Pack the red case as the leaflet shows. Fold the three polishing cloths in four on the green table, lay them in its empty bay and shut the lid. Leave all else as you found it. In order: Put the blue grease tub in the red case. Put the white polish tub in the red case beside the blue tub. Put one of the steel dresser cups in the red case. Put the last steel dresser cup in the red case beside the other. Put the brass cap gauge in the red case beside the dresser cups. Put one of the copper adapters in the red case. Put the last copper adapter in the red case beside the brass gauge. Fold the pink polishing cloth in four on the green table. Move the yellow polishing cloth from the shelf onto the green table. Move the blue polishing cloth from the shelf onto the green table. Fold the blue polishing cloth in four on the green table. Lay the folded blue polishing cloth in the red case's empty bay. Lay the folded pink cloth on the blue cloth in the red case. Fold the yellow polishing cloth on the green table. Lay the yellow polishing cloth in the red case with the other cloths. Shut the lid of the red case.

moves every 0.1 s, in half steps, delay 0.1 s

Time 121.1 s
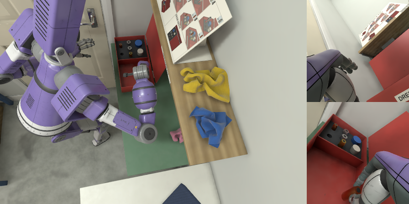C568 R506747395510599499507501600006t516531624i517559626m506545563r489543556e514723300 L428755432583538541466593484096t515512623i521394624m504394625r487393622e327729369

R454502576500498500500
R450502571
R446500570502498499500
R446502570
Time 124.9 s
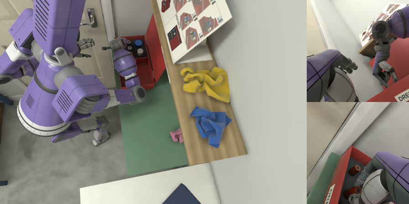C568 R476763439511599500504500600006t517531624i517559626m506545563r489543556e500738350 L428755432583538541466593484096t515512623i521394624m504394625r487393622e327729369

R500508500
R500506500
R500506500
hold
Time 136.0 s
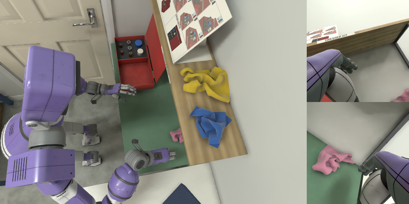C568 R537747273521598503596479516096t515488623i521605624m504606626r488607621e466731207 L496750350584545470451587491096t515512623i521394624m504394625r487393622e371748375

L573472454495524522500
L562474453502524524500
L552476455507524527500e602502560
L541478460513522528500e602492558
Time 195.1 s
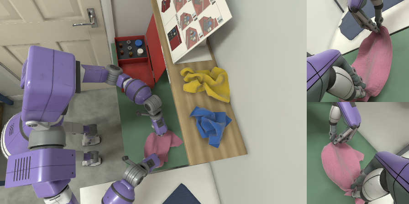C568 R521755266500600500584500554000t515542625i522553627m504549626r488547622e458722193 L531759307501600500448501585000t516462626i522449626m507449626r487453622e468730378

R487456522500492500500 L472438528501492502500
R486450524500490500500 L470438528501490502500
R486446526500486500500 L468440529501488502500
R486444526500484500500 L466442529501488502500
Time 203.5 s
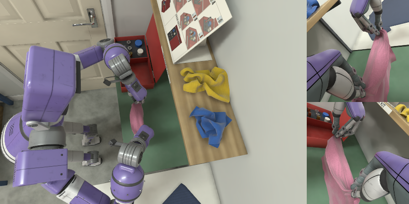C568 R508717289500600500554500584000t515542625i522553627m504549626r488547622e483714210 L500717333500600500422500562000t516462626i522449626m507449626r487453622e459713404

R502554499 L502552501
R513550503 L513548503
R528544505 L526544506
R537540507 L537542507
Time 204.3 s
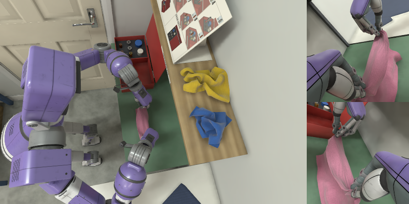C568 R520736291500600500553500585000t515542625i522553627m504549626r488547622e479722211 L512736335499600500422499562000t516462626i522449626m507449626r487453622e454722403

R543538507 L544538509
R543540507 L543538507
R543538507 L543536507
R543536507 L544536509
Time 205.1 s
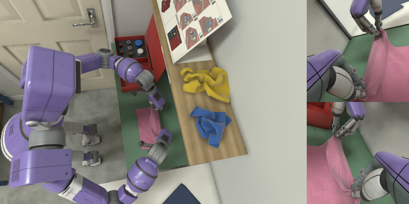C568 R538751294499600500553501585000t515542625i522553627m504549626r488547622e482727220 L530752338499600500422499562000t515462626i522449626m507449626r487453622e458726397

R548532508 L548532508
R548534508 L548532508
R546532509 L546532509
R548532508 L546532509
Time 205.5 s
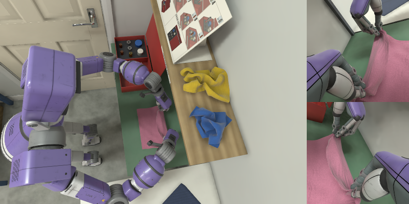C568 R548759296499600500553500585000t515542625i522553627m504549626r488547622e485727227 L541759340499600500422499562000t515462626i522449626m507449625r487453622e462727392

R548532508 L548532508
R548532508 L548532508
R546532509 L546532509
R541528508 L541528508
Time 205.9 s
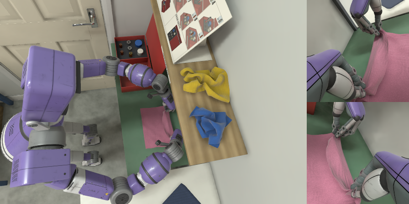C568 R560767298499600500553501585000t515542625i522553627m504549626r488547622e488726235 L552767341499600500422499562000t515462626i522449626m507449625r487453622e467726385

R530520505 L531520506
R519514503 L522512505
R511506501 L511506503
hold
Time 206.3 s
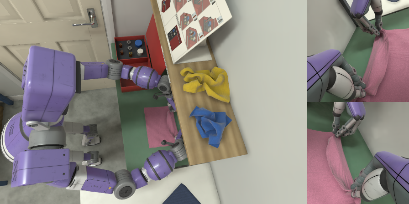C568 R564770299500600500553500585000t515542625i522553627m504549626r488547622e490725240 L557770342499600500422499562000t515462626i522449626m507449625r487453622e470725381

hold
hold
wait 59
R498496499 L496496499
R493490498 L493490498
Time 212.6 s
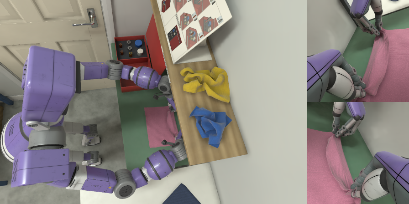C568 R565770299500600500553500584000t515542625i522554627m504549626r488547622e490725240 L557770342500600500422500562000t515462626i522449626m507449625r487453622e469725382

R487484497 L487482497
R481478497 L483476496
R478474495502502499500 L479474497499500498500
R476472496 L476474496
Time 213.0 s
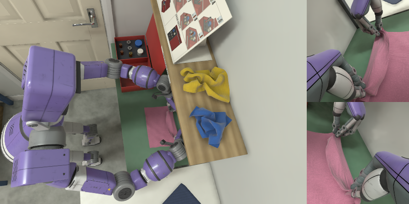C568 R561766298500600500554500584000t515542625i522554627m504549626r488547622e489726236 L554766342500600500422500562000t515462626i522449626m507449625r487453622e467725385

R474478494 L474478494
R470484495 L470484495
R466492495 L466492495
R464494495 L464496495
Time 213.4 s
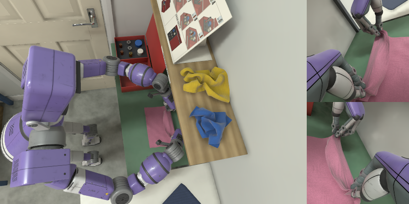C568 R555761297501600501554499584000t515542625i522554627m504549626r488547622e486727230 L548761341501600500422501562000t515462626i522449626m507449625r487453622e464727389

R465498493e487502472 L465498493e480502520
R465502493 L465500493
R467508494 L467506494
R470514495 L470516495
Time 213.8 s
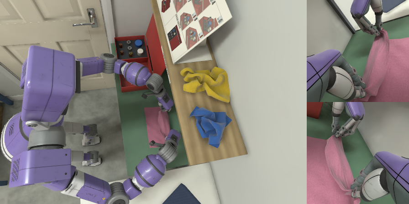C568 R547762296501600501554499584000t515542625i522554627m504549626r488547622e482729225 L539762339501600500422501562000t515462626i522449626m507449625r487453622e459728393

R470518495 L470520495
R472522495 L470522495
R474522494 L474522494
R474522494 L476522496
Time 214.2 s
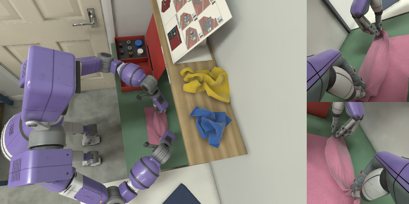C568 R541765295500600501554499584000t515542625i522554627m504549626r488547622e478731221 L534765338501600500422501562000t515462626i522449626m507449625r487453622e454731395

R481516497 L481516497
R487512497 L487510497
hold
L498502501
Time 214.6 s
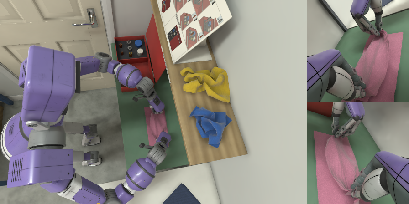C568 R537768294500600501554499584000t515542625i522554627m504549626r488547622e476733219 L530768338501600500422501562000t515462626i522449626m507449625r487453622e452732396

hold
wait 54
R498504501 L498504499
R496508499 L496508499
R491512498 L491514498
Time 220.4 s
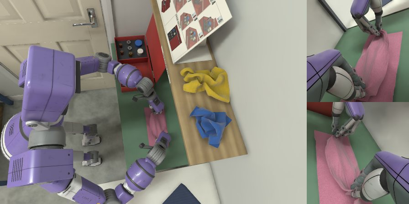C568 R537769294500600501554499584000t515542625i522553627m504549626r488547622e476733219 L530769338501600500422500562000t515462626i522449626m507449625r487453622e451733396

R489516497498498501500 L489516499
R487518497 L489518499501500502500
R487518497 L489520499
R491514498 L491516498
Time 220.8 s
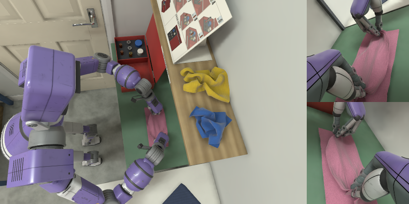C568 R535773294500600500553500585000t515542625i522554627m504549626r488547622e474734218 L527773337500600500422500562000t515462626i522449626m507449625r487453622e450734396

R496510499 L494508500
L496504499
hold
hold
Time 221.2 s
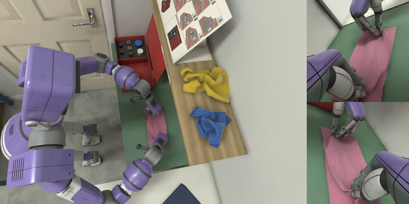C568 R534774294500600500553500585000t515542625i522554627m504549626r488547622e473735218 L526774337500600500422500562000t515462626i522449626m507449625r487453622e449735396

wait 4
R500500500500500500500
hold
hold
hold
Rt505538478i497475487m501488492r500501500 Lt505459477i496524487m498511493r500498500
R499504498t503521489i498488494m500499496r499509501 Lt502475488i498511494m498502496r500492500
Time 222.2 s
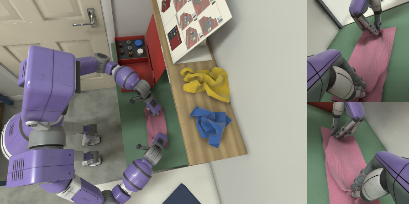C568 R534774294500600500553500584000t515542625i522554627m504549626r488547622e473735218 L526774337500600500422500562000t515462626i522449626m506449625r487453622e449735396

R498504499499500502500t501495498i499508500m499516501r499516501 Lt500501498i499491500m499487500r499485501
R498504499t500481500i499516500m500518500r500518500 L501498502t500514499i499483500m500482500r500483500
Rt500478501i500517499m501518500 Lt500518500i499481500m501483501r501489499
Rt499485501i500510499m500509499r501509499 L500500500t500514501i499488500m501491501r501491499
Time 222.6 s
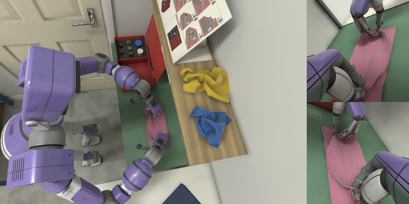C568 R533774293499600499553501584017t515532624i521565626m504565626r487564622e473735218 L526774337500600500422500562017t515468624i521437626m503435625r487437622e449734397

Rt500495500i500502499m500503499 Lt500505500i500497499m501498500r500494500
Li500501500
Rt500501500m500499500
hold
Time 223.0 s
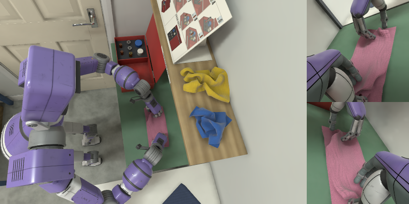C568 R533774293499600499553501584031t515524624i521570625m504570625r488571621e473735218 L526774337500600500422500562031t515477624i521430626m504430625r487430622e449735396

hold
R499498498 L500498500
L498496501
R499496496 L499494502
L499494502
R498498499
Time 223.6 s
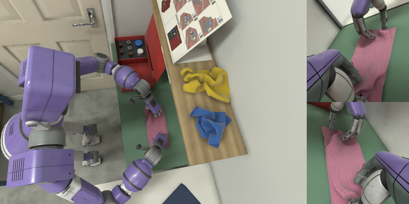C568 R533774293499600499554501584031t515524624i521570625m504570625r488571621e473734217 L526773337500600500422500562031t515477624i521430626m504430625r487430622e449734397

R498498499 L498496501
hold
hold
R500498500 L500500500
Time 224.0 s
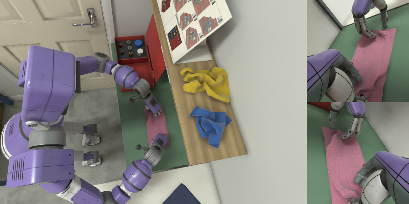C568 R533773293499600499554501584031t515524624i521570625m504570625r488571621e473734217 L526773338500600500422500562031t515477624i521430626m504430625r487430622e449734397

hold
R500500500
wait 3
R499494498 L498494501
R498488499502500499500 L496490501
